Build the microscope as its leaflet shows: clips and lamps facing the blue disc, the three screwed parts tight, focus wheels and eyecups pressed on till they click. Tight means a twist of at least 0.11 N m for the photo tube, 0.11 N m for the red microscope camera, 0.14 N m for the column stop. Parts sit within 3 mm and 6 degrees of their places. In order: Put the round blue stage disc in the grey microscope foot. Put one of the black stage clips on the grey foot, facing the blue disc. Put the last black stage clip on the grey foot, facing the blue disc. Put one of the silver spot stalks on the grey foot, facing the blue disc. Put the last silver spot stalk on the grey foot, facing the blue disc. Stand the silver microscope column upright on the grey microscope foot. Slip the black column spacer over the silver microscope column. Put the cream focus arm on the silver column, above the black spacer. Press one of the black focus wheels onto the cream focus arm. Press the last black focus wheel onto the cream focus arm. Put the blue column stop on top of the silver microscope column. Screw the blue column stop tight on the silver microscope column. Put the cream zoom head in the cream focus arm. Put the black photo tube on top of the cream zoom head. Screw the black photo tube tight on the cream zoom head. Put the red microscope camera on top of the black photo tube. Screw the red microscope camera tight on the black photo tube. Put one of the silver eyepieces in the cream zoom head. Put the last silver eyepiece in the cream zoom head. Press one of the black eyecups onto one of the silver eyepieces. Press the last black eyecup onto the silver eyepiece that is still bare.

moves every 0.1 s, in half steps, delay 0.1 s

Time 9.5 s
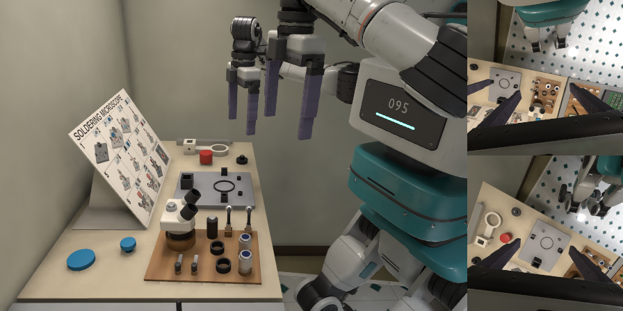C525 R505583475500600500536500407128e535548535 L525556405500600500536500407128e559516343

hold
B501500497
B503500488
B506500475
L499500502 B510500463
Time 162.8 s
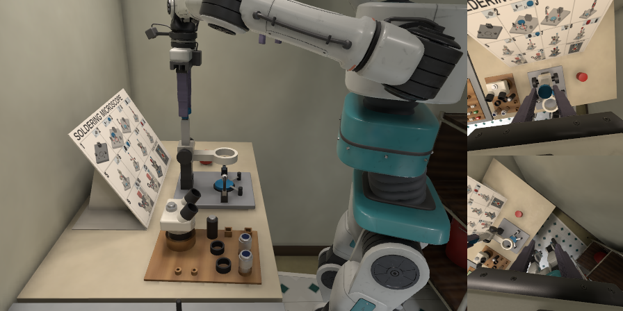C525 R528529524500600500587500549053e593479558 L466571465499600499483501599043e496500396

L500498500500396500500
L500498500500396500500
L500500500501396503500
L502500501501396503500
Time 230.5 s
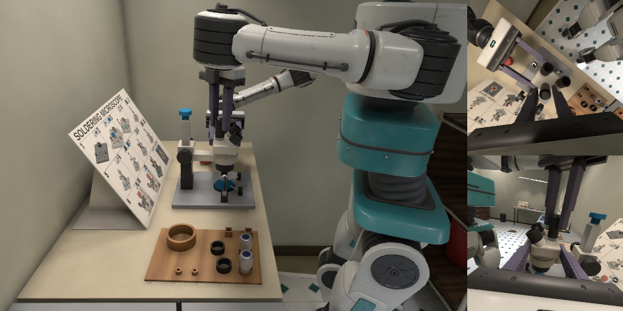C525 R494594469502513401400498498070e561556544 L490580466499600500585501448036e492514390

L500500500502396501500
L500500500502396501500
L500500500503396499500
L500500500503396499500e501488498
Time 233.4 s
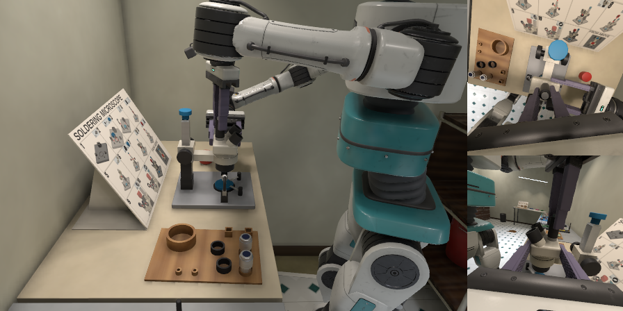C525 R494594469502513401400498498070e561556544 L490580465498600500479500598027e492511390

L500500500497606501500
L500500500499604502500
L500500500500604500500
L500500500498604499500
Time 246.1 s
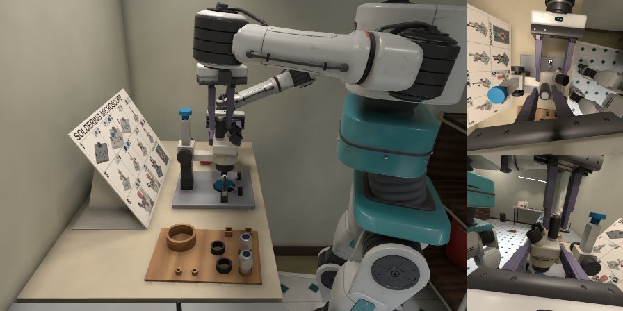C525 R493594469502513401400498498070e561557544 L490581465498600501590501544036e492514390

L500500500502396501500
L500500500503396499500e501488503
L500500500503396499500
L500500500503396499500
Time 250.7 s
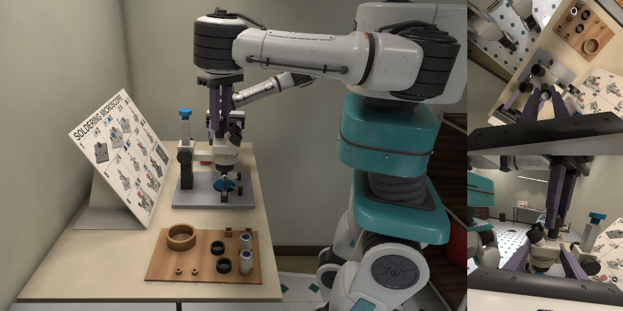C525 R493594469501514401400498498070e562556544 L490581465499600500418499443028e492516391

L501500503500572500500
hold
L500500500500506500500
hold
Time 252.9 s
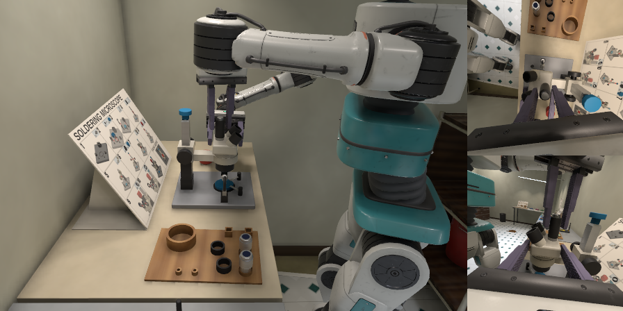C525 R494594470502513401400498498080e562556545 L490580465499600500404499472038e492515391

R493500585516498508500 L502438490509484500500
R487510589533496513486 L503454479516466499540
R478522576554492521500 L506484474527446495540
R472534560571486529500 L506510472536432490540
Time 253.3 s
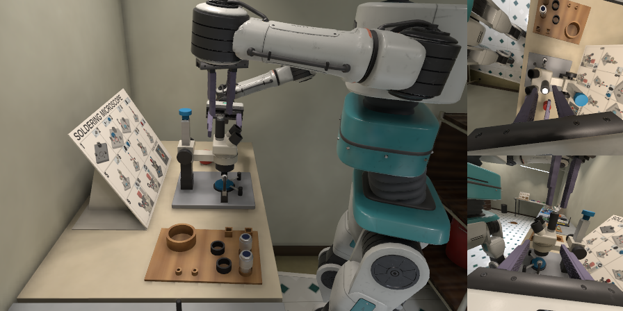C525 R491595488502532405401491495080e561547549 L491568463498600509411503455038e491512379

R467538553577482529500 L504518473538428485540e508532389
R461536550579480526500 L505516476538428480540
R459536549578476523500e462430482 L506516478539430474535
R460536552577474520500e456436471 L504518478539432469500
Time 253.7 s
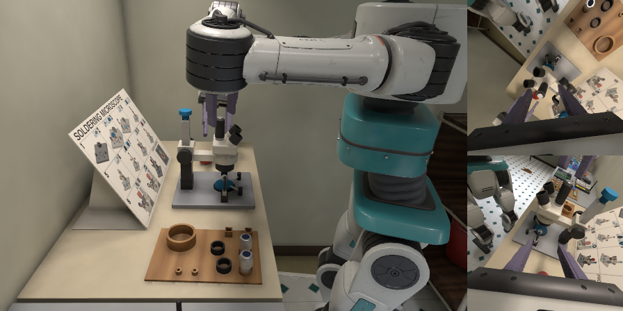C525 R484603500502579439406480471066e554532549 L492572457497593537449530419088e495520355

R466536550573474514500e454450461 L504516478539434463500
R472538546566474509500e456466453 L504516478541438460500
R478542538552480507500e463486456 L503516479540442457500
R485544528538486504500e473498463 L504516478538444452500
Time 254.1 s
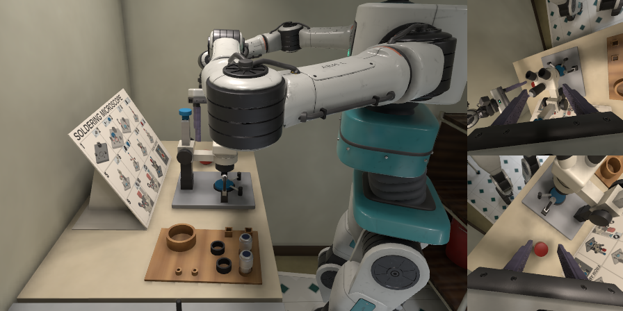C525 R477611510501599487417493445066e545524539 L492576452497578562504563422092e506530333

R494542517522492501500 L505518480538448447500
R497532505 L505518480540452443500
R500520500 L505518480539456441500
L504518482540462439500
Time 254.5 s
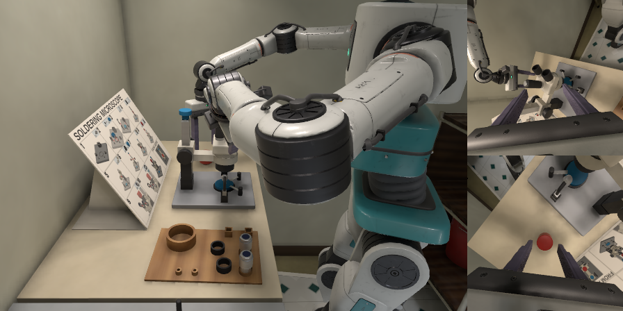C525 R475619514500600500419500441066e542527535 L494580447497557582559567455092e520534320

L502520486537468440500
L500522487533472443500
L502522492533476443500
L502526496534480441500
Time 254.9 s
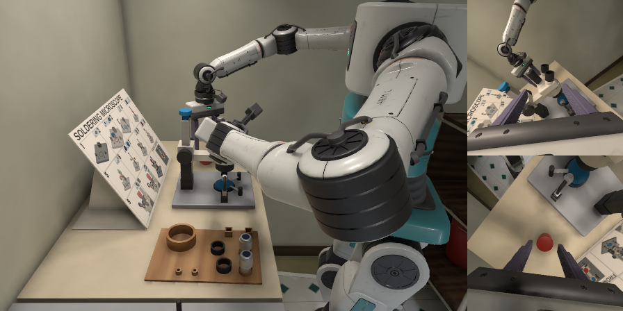C525 R475620513500600500419500441066e542527536 L494584444497535594591540488092e529541316

L501530507530486446500
L501534521525490456500
L501526531515494472500
L500514533
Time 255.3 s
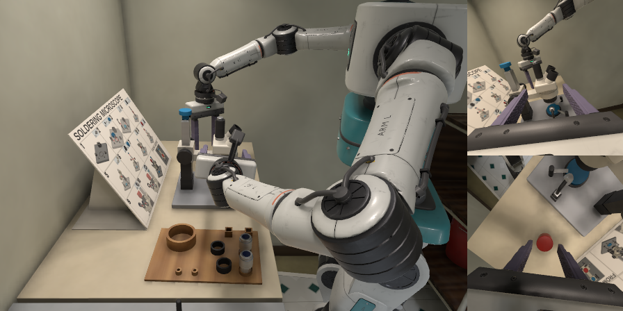C525 R475620513500600500419500441066e542527536 L494591446497515599600504503092e532555320

L502506525501500498500
hold
hold
hold
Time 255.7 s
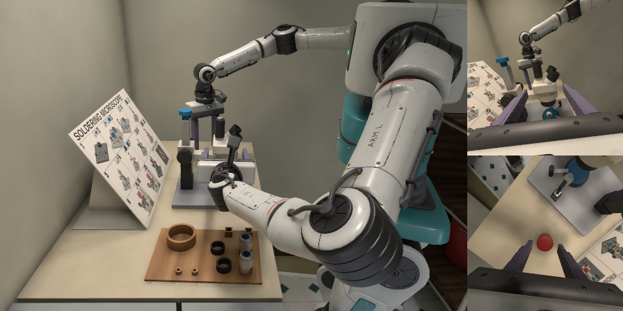C525 R475620513500600500419500441066e542527536 L494592450497514599600502503092e531557322

L500500500
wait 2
R503522499 L498502519
R503540499 L498504537
R502542501 L497506545500502500500
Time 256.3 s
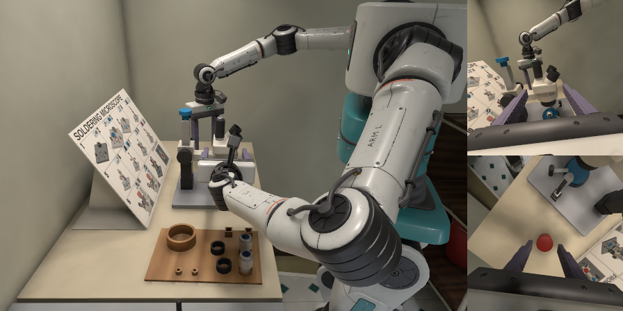C525 R476623513500600500419500441066e542529535 L494593453497514599600502503092e529559325

R502530501 L497506540
R501516498502500501500 L498502532
L500502524
R500500500 L499502513
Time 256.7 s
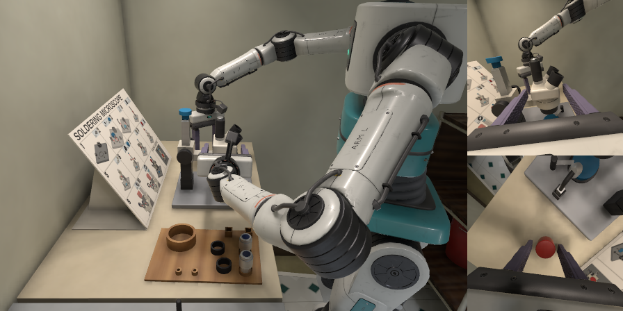C525 R476628513500600501420500441066e542531534 L493594461498514599600502502092e526562330

hold
hold
R500500500500500500460 L500500500500500500460
R500500500500500500460 L500500500500500500460
R500500500500500500460 L500500500500500500460
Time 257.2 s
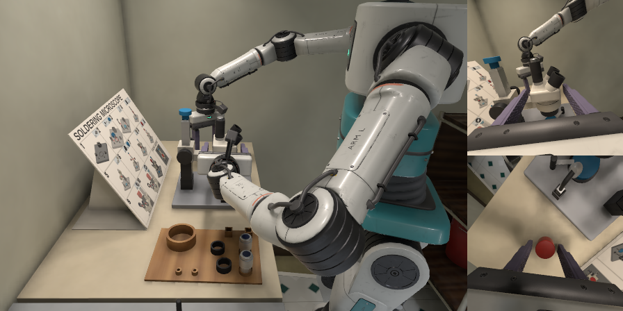C525 R476628513500600501419500441066e542531534 L493594462498514599600502502092e525562331

hold
R500500500500500500460
R500500500500500500490 L500500500500500500460
R500500500500500500490 L500500500500500500490
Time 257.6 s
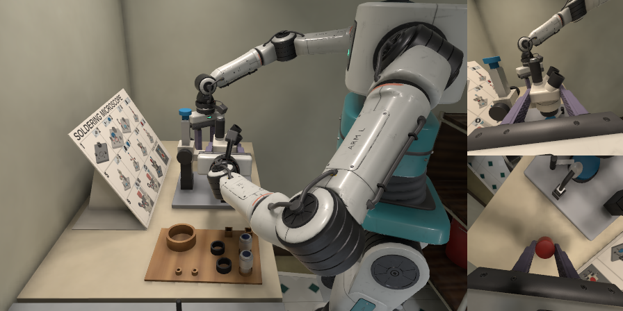C525 R476628513500600501419500441047e542531534 L493594462498514599600502502070e525562331

R500500500500500500490 L500500500500500500490
L500500500500500500490
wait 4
R500468500
R502434496500496500500
R501400487500480500500
R506382478498464499500
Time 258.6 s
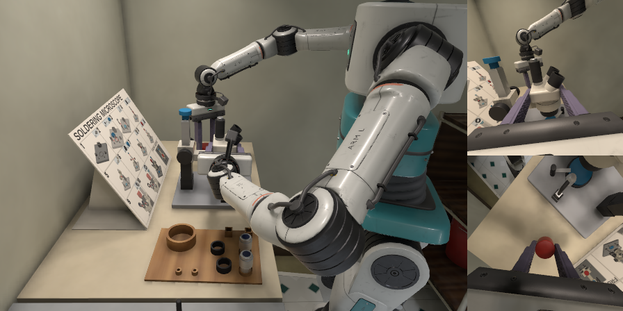C525 R476615512499600501424500435047e543524537 L493594462498514599600502502070e525562331

R511374468498450499500
R514378456500442500500
R518386442500438500500
R522394429500436500500e495440482
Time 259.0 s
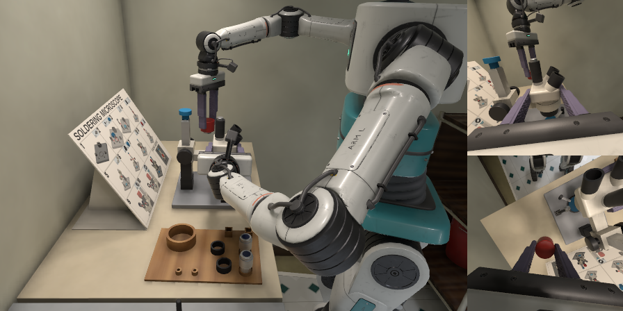C525 R479589502498600500457499410047e545510539 L493594462498514599600502502070e525562331

R526402417500436500500e492446474
R527412409500438500500e488456468
R527424409502440501500
R527432413502446501500
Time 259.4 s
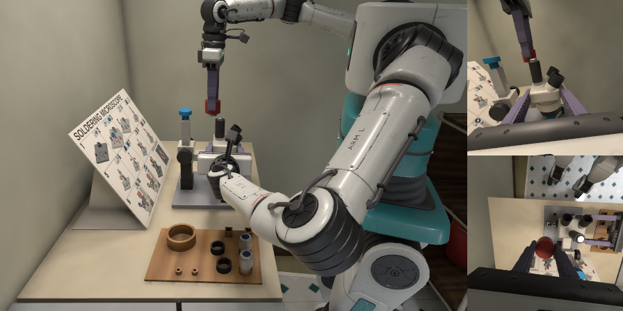C525 R485569483497600501504501400047e543499532 L493594462498514599600502502070e525562331

R526442421500460500500
R521454432500474500500
R515484450500484500500
R509512467
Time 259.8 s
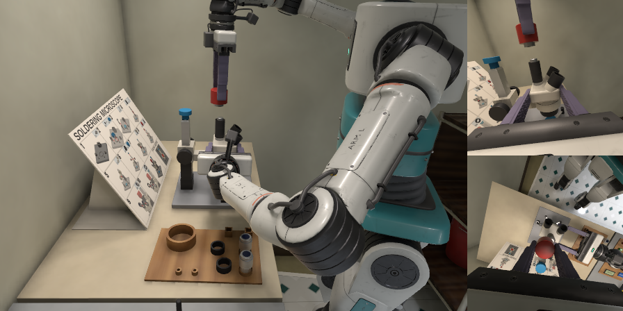C525 R490560468497600501527502404047e540495525 L493594462498514599600502502070e525562331

R504526482498498499500
R501528494
R500518500
hold
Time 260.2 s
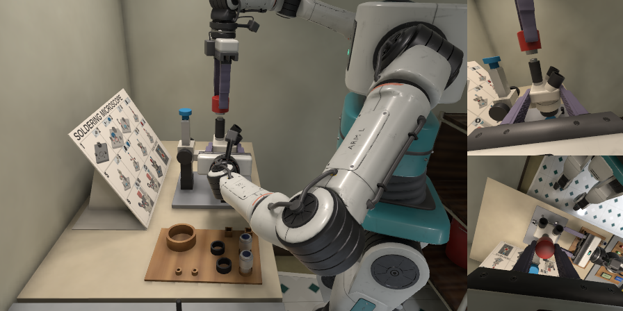C525 R490565466498600500528501404047e539497524 L493594462498514599600502502070e525562331

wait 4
R500500500
hold
hold
R500502500
R501506498
R501508498
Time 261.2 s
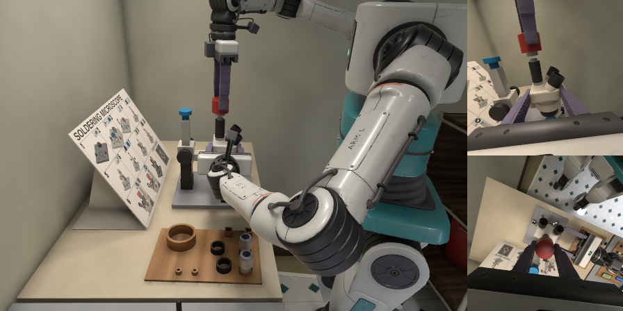C525 R490566466498600500528501404047e539498524 L493594462498514599600502502070e525562331

R500510500
R500510500
R500508500
hold
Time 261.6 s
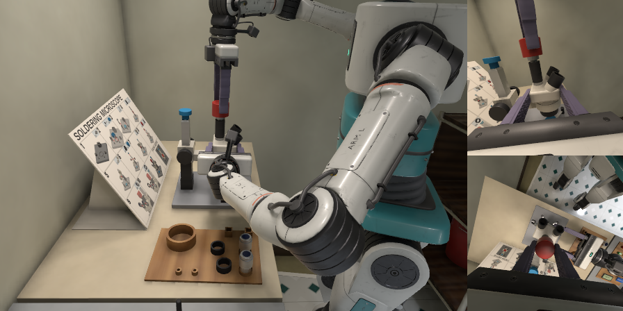C525 R490568466498600500528501404047e539499524 L493594462498514599600502502070e525562331

hold
R499502502500544500500
R500502500498590499500e503486495
R499502502498604499500
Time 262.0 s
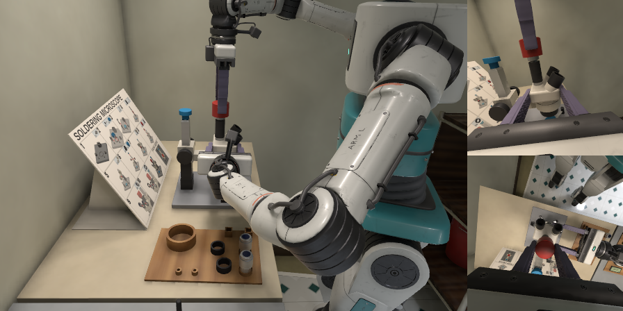C525 R490568466498600500495500400047e539497524 L493594463498514599600502502070e525562331

R499502502498604499500
R499502502497604501500
R499502502497604501500e504480495
R499502502497604501500
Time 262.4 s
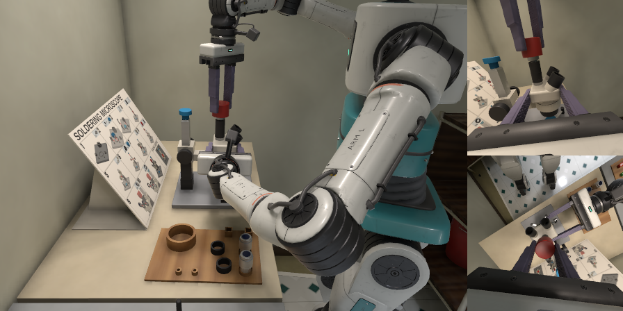C525 R490568466498600500425498434047e540494523 L493594463498514599600502502070e525562331

R499502502497604501500
R499502502497604501500
R499502502497606501500
R499502502499606502500e507476490
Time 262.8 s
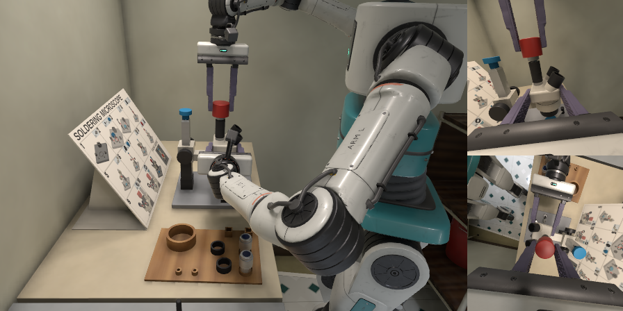C525 R490568466498600500400498509047e541491522 L493594463498515599600502502070e525562331

R499502502499604502500
R499502502497604501500
R499502502499604502500
R500502500499604502500e508472484
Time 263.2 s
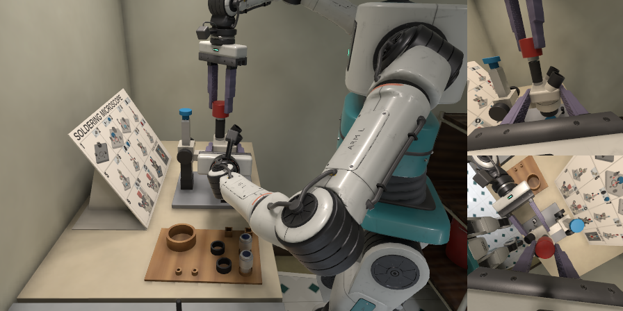C525 R490568466498600500438499578047e542486520 L493594463498514599600502502070e525562331

R500502500499604502500
R500502500499604502500
R502502501499604502500
R502502501500604500500
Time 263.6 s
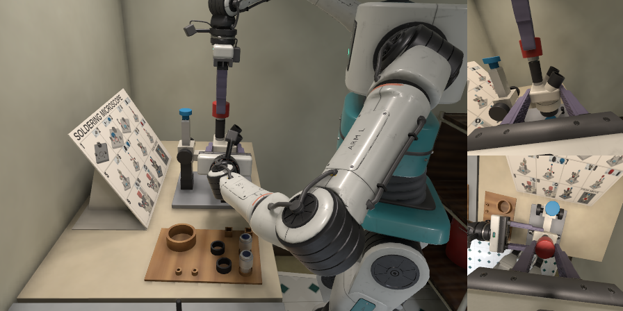C525 R490568466497600499513501599047e544481517 L493594462498514599600502502070e525562331

R500502500500604500500e509472476
R500502500500604500500
R500502500498604499500
R502502501498604499500
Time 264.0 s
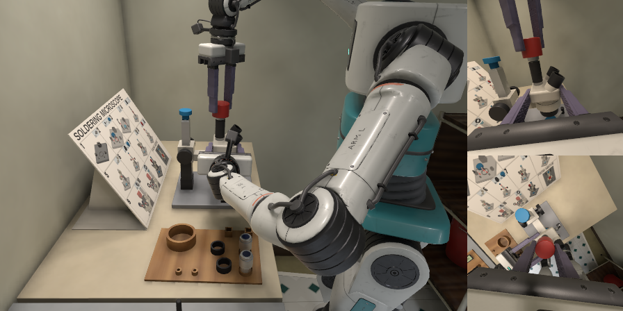C525 R490568466498600500581502559047e546475512 L493594462498514599600502502070e525562331

R500502500500604500500
R500502500500604500500e507484477
R500502500498598499500
R500502500500560500500
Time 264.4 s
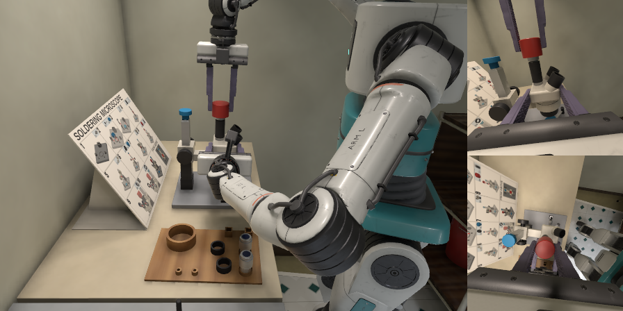C525 R490568466498600500599502485047e547471507 L493594462498514599600502502070e525562331

hold
R500502500500502500500
hold
R500500500
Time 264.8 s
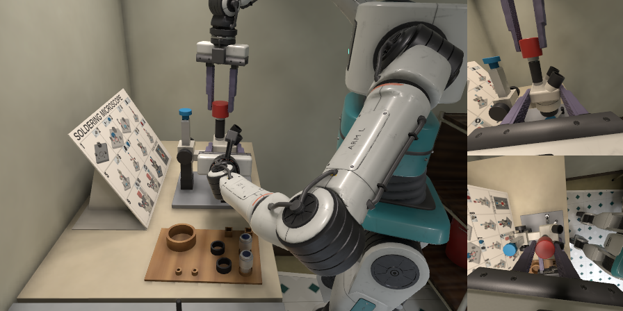C525 R490568466498600500597502476047e548471506 L493594462498514599600502502070e525562331

hold
hold
hold
R500500500500500500500
hold
hold
hold
R500500500500500500515
R500500500500500500509
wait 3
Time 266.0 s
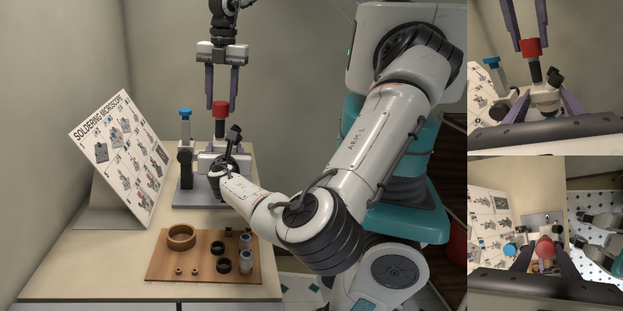C525 R490568466498600500597502476056e548471506 L493594462498514599600502502070e525562331

R500500500502472501500
R500502500502428501500
R500504500503402499500
R500502500503396499500
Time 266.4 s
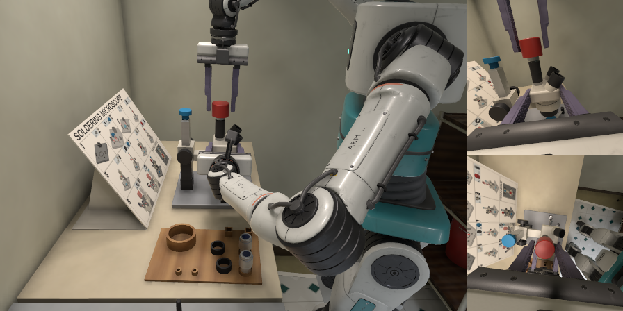C525 R490568466498600501598502522056e546474510 L493594462498514599600502502070e525562331

R498500499502396501500
R500500500502396501500
R500500500503396499500
R500500500503396499500
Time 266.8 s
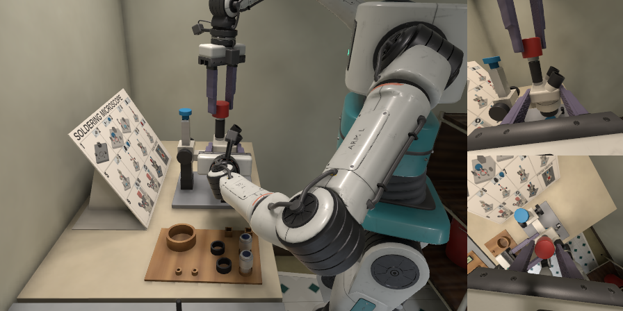C525 R490568466498600500552501586056e544480515 L493594462498514599600502502070e525562331

R500500500502396501500e493518514
R500500500502396501500
R501500498503396499500
R500500500503396499500
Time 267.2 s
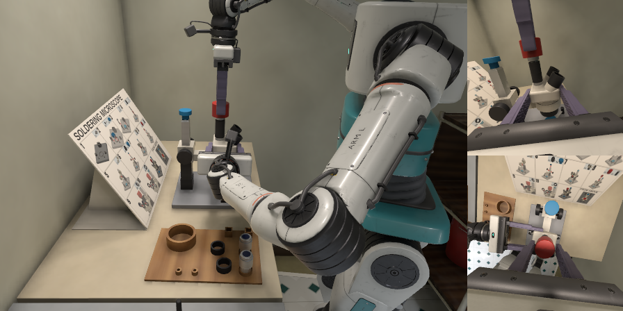C525 R490568466498600500474499597056e542485519 L493594462498514599600502502070e525562331

R500500500502396501500
R500502500502396501500
R500500500503396499500e495518506
R500500500503396499500
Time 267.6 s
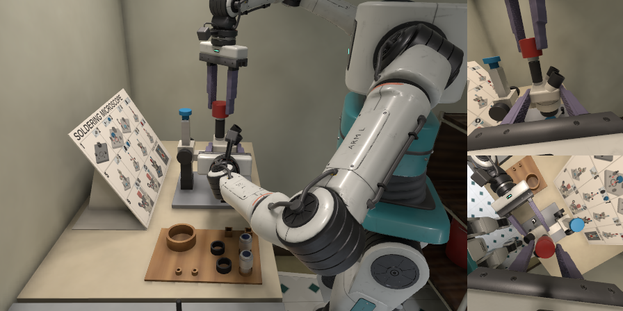C525 R490568466497600500412498548056e541489521 L493594462498514599600502502070e525562331

R500500500503396499500
R500500500503396499500
R500500500503396499500e497514505
R500500500502396501500
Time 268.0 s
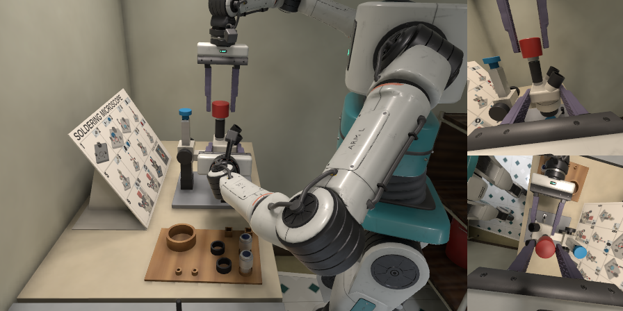C525 R490568466498600500405498470056e540494523 L493594462498514599600502502070e525562331

R500500500503396499500
R500502500503396499500
R501502498503396499500
R500500500502396501500e497508501
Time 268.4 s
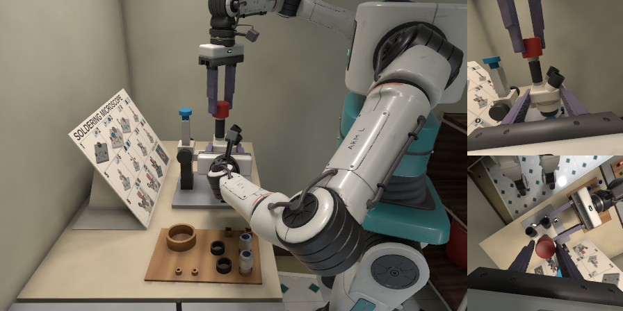C525 R490568466498600500455499411056e539498524 L493594462498514599600502502070e525562331

R500498500502396501500
R502500501503396499500
R500502500503424499500
R498500499502466501500
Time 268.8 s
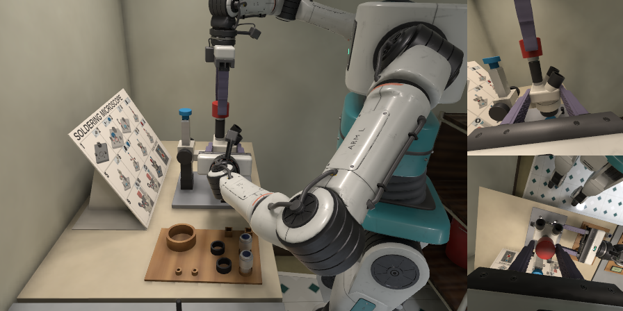C525 R490568466498600500525501403056e538500524 L493594462498514599600502502070e525562331

hold
R500500500500500500460
R500500500500502500460
R500500500500502500460
hold
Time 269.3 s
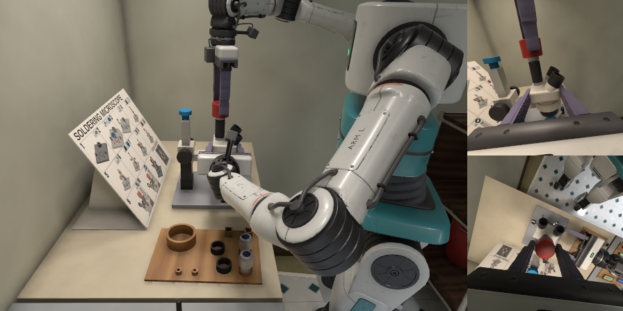C525 R490568466498600500528501404052e538500524 L493594462498514599600502502070e525562331

R500500500500500500460
R500500500500500500490
R500500500500500500490
R500500500500528500490
R500500500498572499500
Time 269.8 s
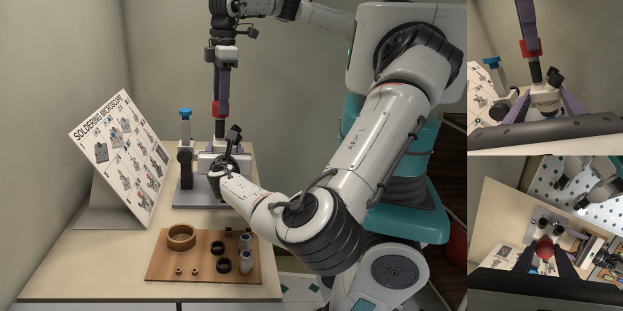C525 R490568466498600501519501402047e538500524 L493594462498514599600502502070e525562331

R500500500497596501500e504484500
R500500500497602501500
R500500500497604501500
R500500500497604501500
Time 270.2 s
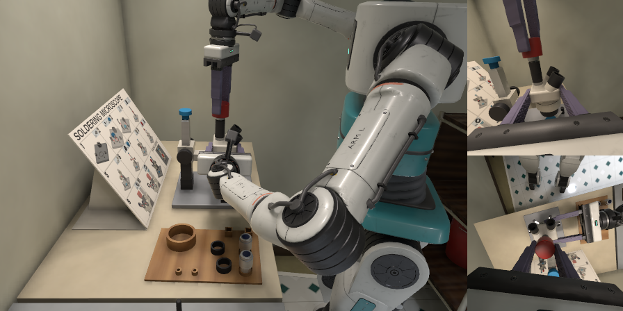C525 R490568466498600501446499416047e539497523 L493594463498514599600502502070e525562331

R500500500497604501500e506480496
R500500500497606501500
R500500500497606501500
R499500502497604501500
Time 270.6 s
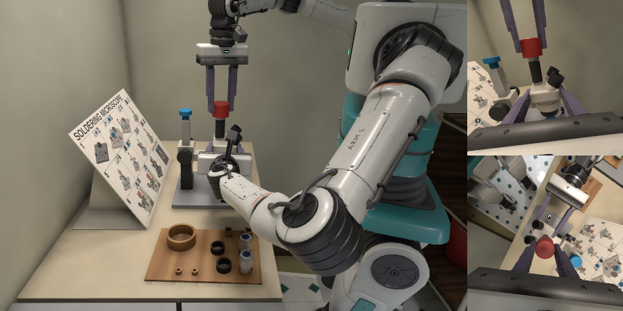C525 R490568466498600500402498482047e540493522 L493594462498514599600502502070e525562331

R499500502497604501500
R500500500499604502500e508476493
R500500500499604502500
R499500502499604502500
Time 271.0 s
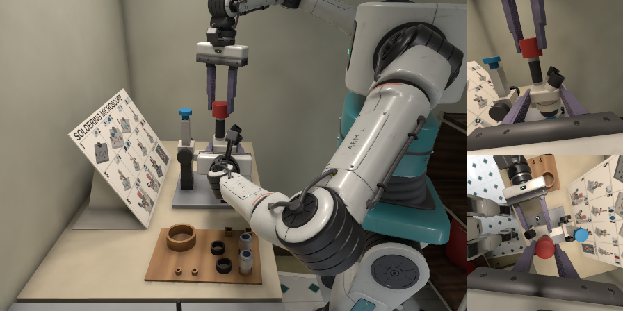C525 R490568466498600500418499558047e541489521 L493594462498514599600502502070e525562331

R499500502499604502500
R499500502499604502500
R500500500499604502500e509472486
R500500500499604502500
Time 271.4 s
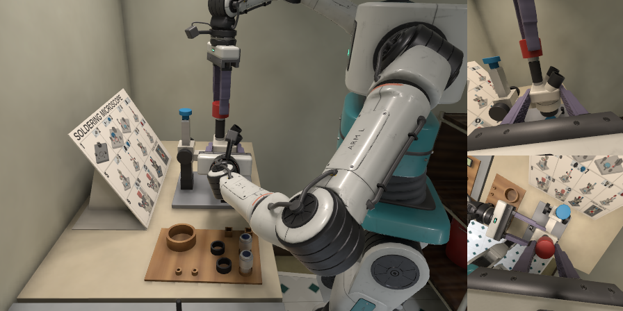C525 R490568466498600499485500599047e542485519 L493594463498514599600502502070e525562331

R500500500500604500500
R499500502500604500500
R499500502500604500500e510470478
R502500501500604500500
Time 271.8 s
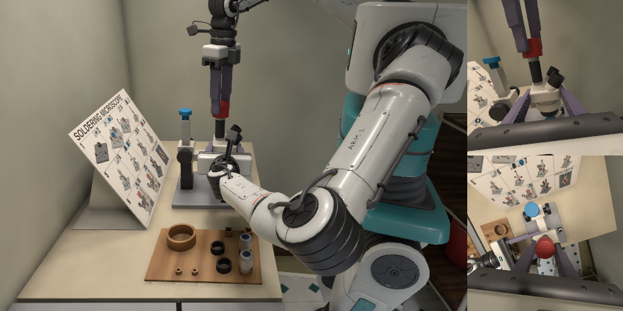C525 R490568466498600499561502579047e544479515 L493594463498514599600502502070e525562331

R502500501500604500500
R500500500500604500500
R500500500500606500500
R500500500498604499500
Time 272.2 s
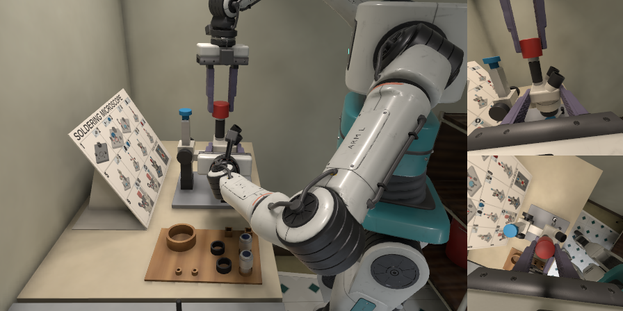C525 R490568466497600500599503511047e546474510 L493594462498514599600502502070e525562331

R500500500500576500500
R500500500500534500500
hold
hold
